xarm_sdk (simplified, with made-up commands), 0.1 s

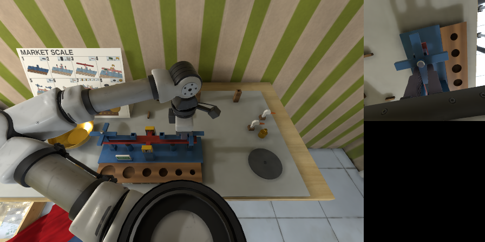R 536 -8 142, 0 0 -100, -100 0 0, 14. Base. Head 0 52. Camera 245 0 586, 61 0 -79, 0 -100 0
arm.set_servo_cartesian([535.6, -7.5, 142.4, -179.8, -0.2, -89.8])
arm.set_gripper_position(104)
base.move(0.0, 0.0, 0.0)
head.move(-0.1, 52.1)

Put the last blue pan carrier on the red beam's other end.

arm.set_servo_cartesian([535.6, -7.6, 141.3, -179.8, -0.1, -89.8])
arm.set_gripper_position(197)
base.move(0.0, 0.1, 0.0)
head.move(-0.2, 52.1)
